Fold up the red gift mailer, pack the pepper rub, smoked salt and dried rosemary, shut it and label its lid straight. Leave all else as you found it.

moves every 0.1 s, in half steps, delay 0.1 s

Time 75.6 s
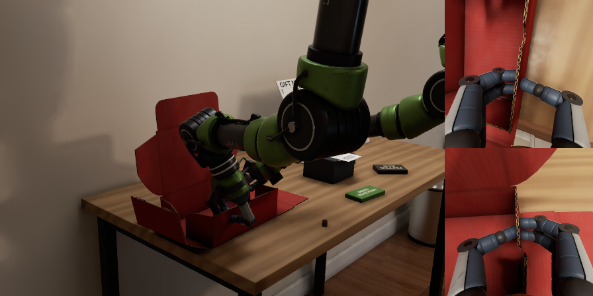C517 R511619557446570547565499576000t500493626i512508629m488507632e613545495 L503620507503591542574526438000t500509625i512494628m488495628e532544423

R503512499t500515491m500484488 L503460497507500509500t500504500i500497500m500497500
L503426492514494515500t500508501i500491500m500490500
L484416486509470512500t500519502i500482501m500481501
L459428479500442500500t500523506i500480502m500480502
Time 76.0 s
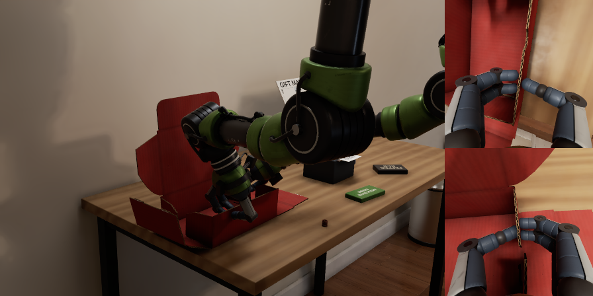C517 R511620557447570548567500574000t500493626i512507629m488507632e614545495 L503615506500590545574530440007t500514626i512490628m488490628e535545420

L439442474493422491500t500515504i500484502m500484502
Rt500514491m500483487 L433450472488412485500t500505501
L434452470486410485500t500500499
L437452469487410483500m500498500
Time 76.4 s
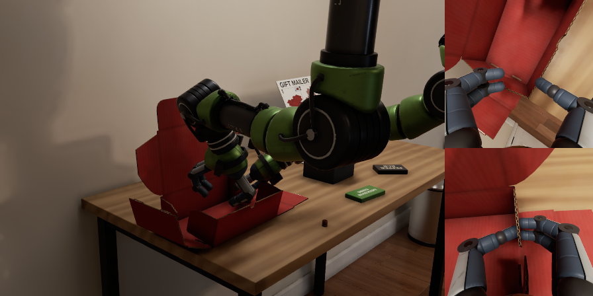C517 R511620557447570548567500574000t500493626i512507629m488507632e614545495 L494604502485591540592528471046t500534631i512470631m488470630e537545416

L437460467491412478500
L437470463497416471500
L431488461507422462500
L426504457518428453500
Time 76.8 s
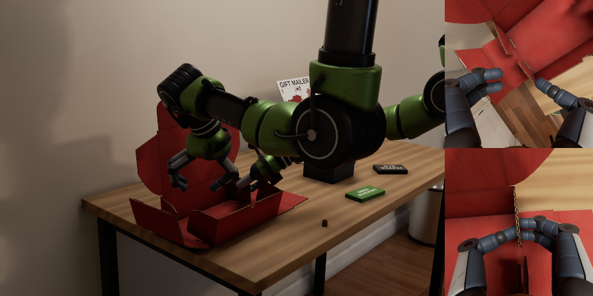C517 R511620557447570548567500574000t500493626i512507629m488507632e614545495 L484597497480595525597515519047t500533630i512469631m488468631e536545417

L422516456526432445500
L422522456530434445500
Rt500514492m500483486 L424526450530436445500
L424530444529440449500
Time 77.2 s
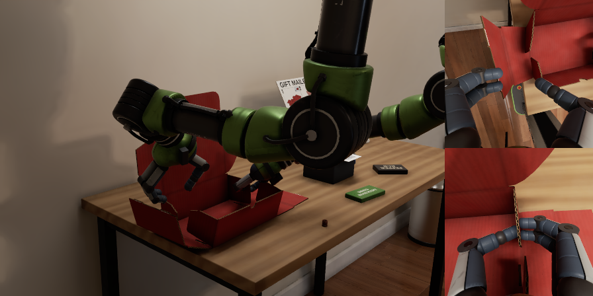C517 R511620557447570548567500574000t500493626i512507629m488507632e614545495 L472598490498595531582484556047t500533630i512469631m488468631e532544418

L426544432526452456500
L432560427522464467500
L457582449514478479500
L483588481
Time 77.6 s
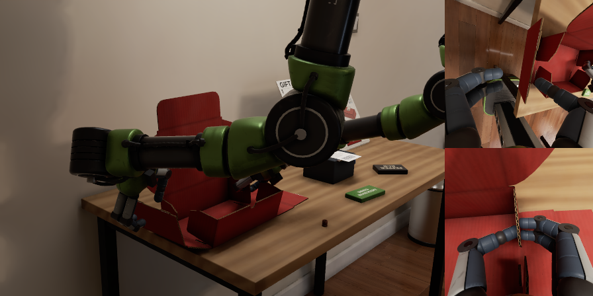C517 R511620557447570548567500574000t500493627i512507629m488507632e614545495 L460605480511587547554455571047t500533630i512469631m488468631e525544419

L513560517503496497500
L534522542505500498500
L549492553505500498500
Rt500513493m500483485 L553478559508500496500
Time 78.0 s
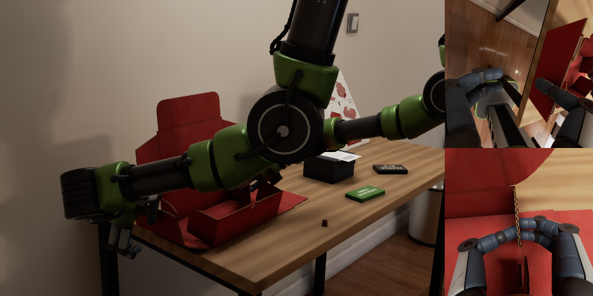C517 R511620557447570548567500574000t500493627i512507629m488507632e614545495 L459616480513585551548449571047t500533630i512469631m488468631e520543420

L555474560508502496500
L555476560508502494500
L553484559508498494500
L553494559506492494500
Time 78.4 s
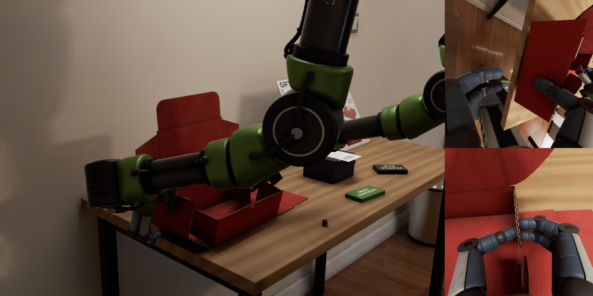C517 R511620557447570548567500574000t500493627i512507629m488507631e614545495 L468612490516582554547445569047t500533629i512469631m488468631e526544420

L551502560507494498500t500501500
L551510560506500502500
L547516559504506508500
L543520553500508513500
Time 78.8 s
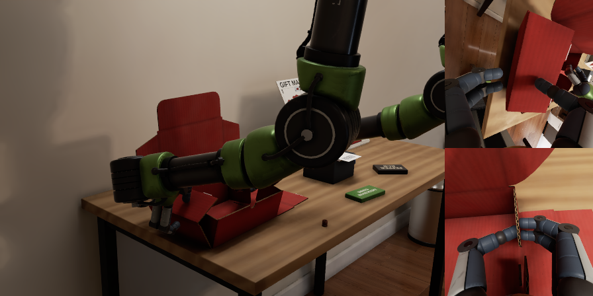C517 R511620557447570548567500574000t500493627i512507629m488507631e614545495 L476611500516580558545442568047t500533629i512469631m488468631e530544419

L527520533498506512500
L511516512494502511500t500501501
Rm500482484 L497514497494502511500
L491516490493502514500
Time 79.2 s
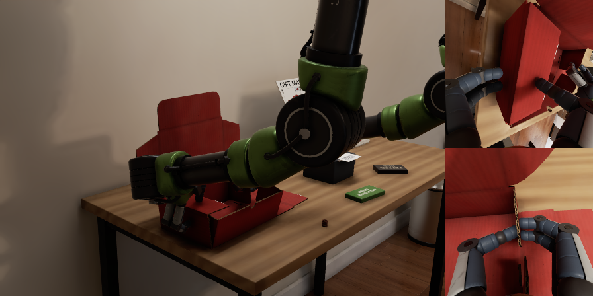C517 R511620557447570548567500574000t500493627i512507629m488507631e614545495 L481614506513581557550445567049t500534629i512469631m488468631e531544419

L492520493493502519500t500497500
L496524499491500525500
L499528504487502536500t500492499
L500532506485502548500t500490498
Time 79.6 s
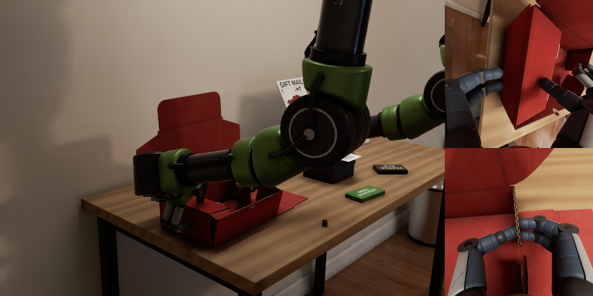C517 R511620557447570548567500574000t500493627i512507629m488507631e614544495 L481615506506583555556452567055t500540631i512469631m488468631e533544419

L503526510487502550500t500490498
L504516508489500549500t500493498
L504514506491498544500t500496499
L504512506492496540500t500498500
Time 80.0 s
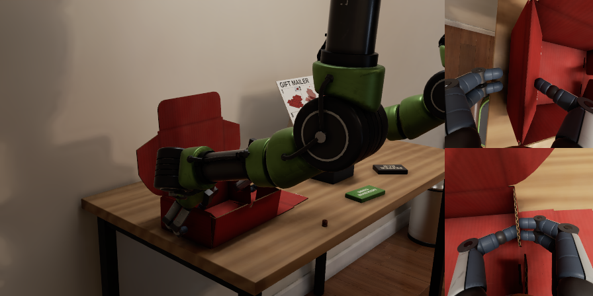C517 R511620557447570548567500574000t500493627i512507629m488507631e614545495 L480620507484586549566473570045t500530629i512469631m488468631e538545415

L503510503494498528500t500500501
hold
Lt500501501
Lt500502501
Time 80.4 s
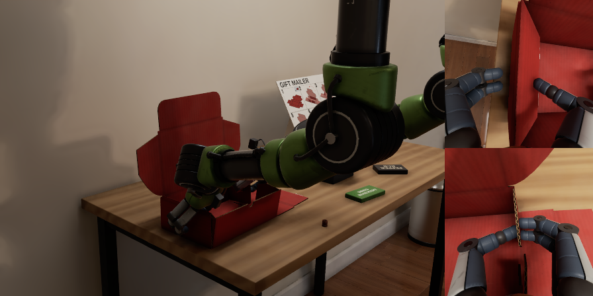C517 R511620557447570548567500574000t500493627i512507629m488507631e614545495 L481620508469583546569487571044t500530628i512469631m488468631e541544412

L498504499499500502500
Lt500502502
Rt500513494i500486492m500482483
L499504497501498504500t500500501i500505500m500505500
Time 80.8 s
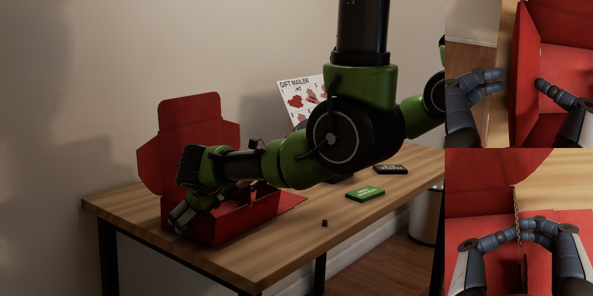C517 R511620557447570548567500574000t500493627i512507629m488507631e614545495 L481621508468583546569488571047t500532630i512469631m488468631e541544412

L499504497502498511500t500501500
L497506497504498518500i500505500m500505500
L497508497502496524500i500505500m500505500
L497510497498494523500i500505500m500505500
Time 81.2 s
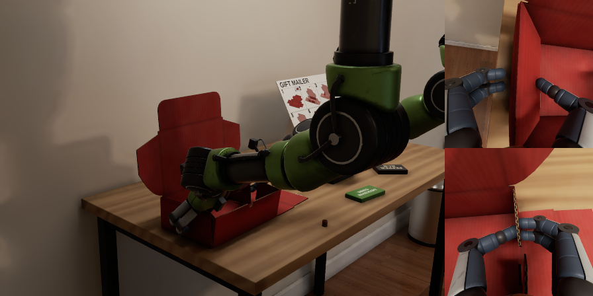C517 R511620557447570548567500574000t500493627i512507629m488507631e614545495 L480621508462580546569491572043t500534630i512473631m488473630e542544410

L497510497496492518500i500505500m500505500
L494510498493492513500t500499500i500505500m500505500
L494508498493492508500i500505500m500505500
L494508498493492508500i500505500m500505500
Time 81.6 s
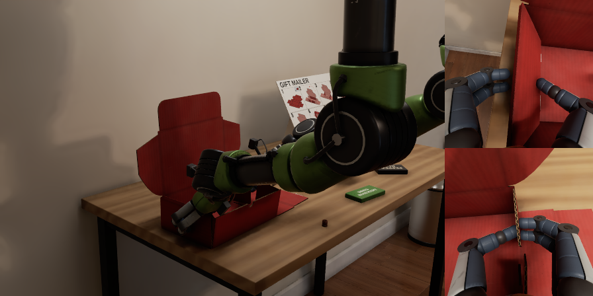C517 R511620557447570548567500574000t500493627i512507629m488507631e614545495 L480622507453577543567499574038t500534629i512479631m488479630e543544408

L494508498494494506500i500505500m500505500
L492508497i500505500m500505500
Li500505500m500505500
Li500501500m500501500
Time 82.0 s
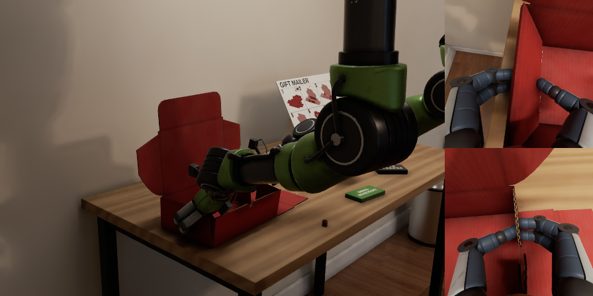C517 R511620557447570548567500574000t500493627i512507629m488507631e614545495 L480622507449576540565503576033t500534629i512485631m488485631e543544408

L494506498500500500500t500490497i500504497m500504497
L495508496504506495500t500481493i500510494m500509494
L498506495511514487500t500475489i500514492m500514492
L498504493519522481500t500477490i500513493m500513493
L498502493524526479500
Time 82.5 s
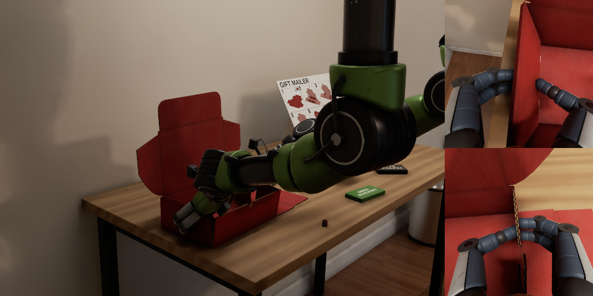C517 R511620557447570548567500574000t500493627i512507629m488507631e614545495 L479622507453577543567500574028t500532628i512487629m488487629e543544408

L501502492524526479500
L501504492522526480500i500512495m500512495
L500504494519520483500t500479489
hold
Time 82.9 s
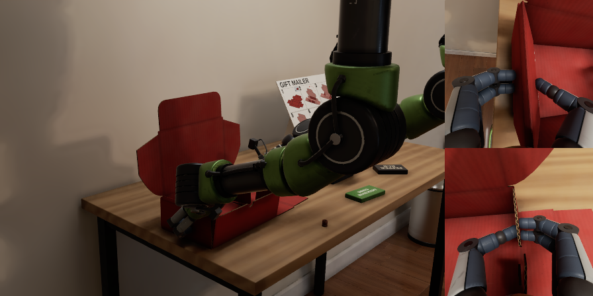C517 R511620557447570548567500575000t500493627i512507629m488507631e614545495 L479622507468575558576483563026t500531629i512488628m488488628e541544412

L501504496t500478488i500510497m500510497
L503504497501504498500
L503504497500502500500
L503506497497500501500
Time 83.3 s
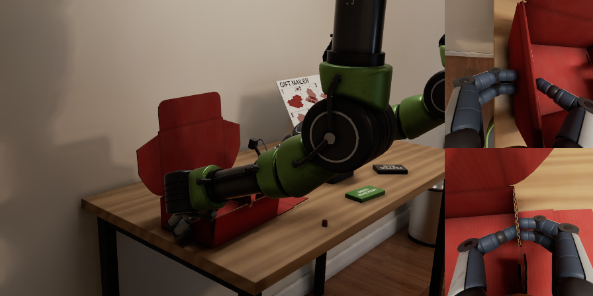C517 R511620557447570548567500575000t500493627i512507629m488507631e614545495 L479622507473573563577478559026t500532629i512489627m488488627e539545414

hold
L503506497500500500500
Lt500477487m500509497
hold
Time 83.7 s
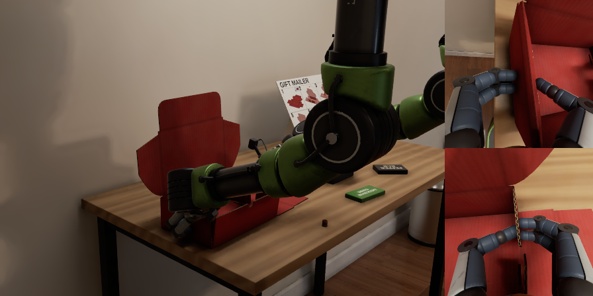C517 R511620557447570548567500575000t500493627i512507629m488507631e614545495 L479622507471574561577480561026t500532629i512489628m488488628e540545413

hold
L501506496507510492500
Rt500512494m500481482 L502506494513516488500
L502506494519522483500
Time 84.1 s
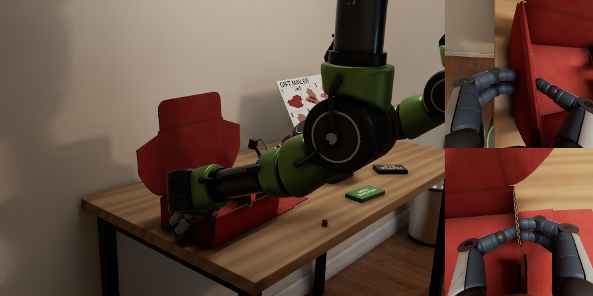C517 R511620557447570548567500575000t500493627i512507629m488507631e614545495 L479622507473573563577478559026t500532629i512489628m488488627e540545413

L505506493519524483500
L505504493514518486500t500477486i500509498m500508499
L506504494507510492500
Li500508499m500507500
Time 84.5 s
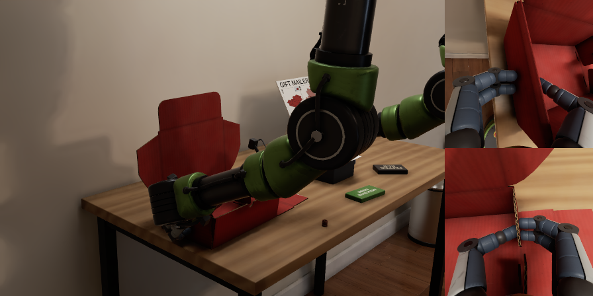C517 R511620557447570548567500575000t500493627i512507629m488507631e614545495 L479622507484570570581468550026t500532630i512489627m488489626e535545417

L508504496503502499500
L508504496501502498500
L508506496500502500500
Lt500476484i500508499m500507500
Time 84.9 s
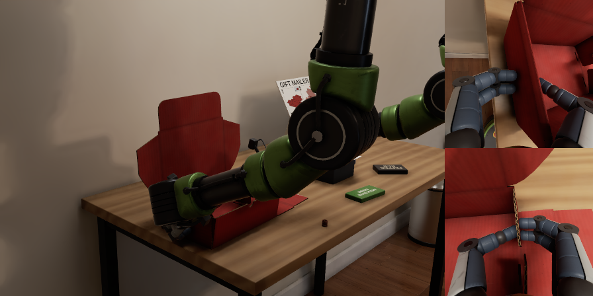C517 R511620557447570548567500575000t500493627i512507629m488507631e614545495 L479622507483570570580468551026t500532629i512489627m488489627e535545417

hold
hold
L507506498492492506500t500478486i500507500m500506501
L506506500482482515500t500481488i500504501m500504502
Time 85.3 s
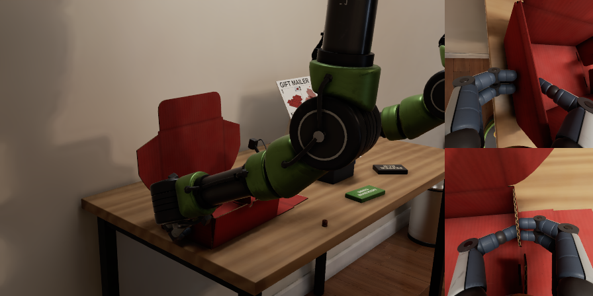C517 R511620557447570548567500574000t500493627i512507629m488507631e614545495 L479622507482570569580470551026t500532629i512489627m488488627e536545417

L506504502474474520500t500483490i500503502m500502503
L503506503472470524500t500486492i500502502m500502502
L501504503472468526500t500489495
L499504502472468526500t500493498i500503500m500502500
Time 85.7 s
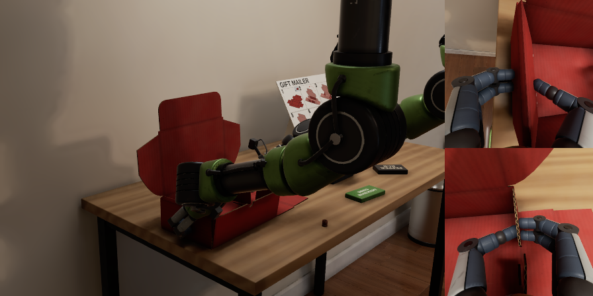C517 R511620557447570548567500574000t500493627i512507629m488507631e614545495 L480622507464576554573488567024t500527625i512486631m488486631e541544412

L497502501481478519500t500496500i500503499
Lt500499502i500502499m500502499
Lt500501503m500502498
L494504500499498502500t500502503i500502498
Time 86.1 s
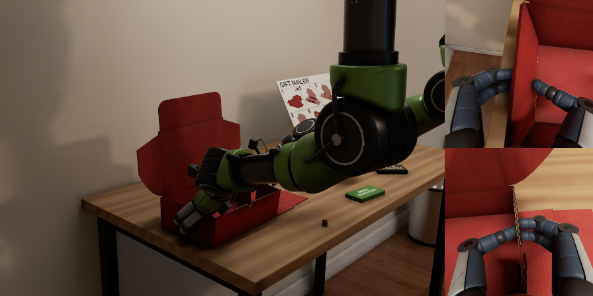C517 R511620557447570548567500575000t500493627i512507629m488507631e614545495 L480622507451577541566502575025t500527625i512485632m488485632e543544408

Lt500502503m500501498
Lt500502502
Lt500497500i500505497m500505497
L496506499499498502500t500489496i500510495m500510495
Lt500482492i500515492m500515492
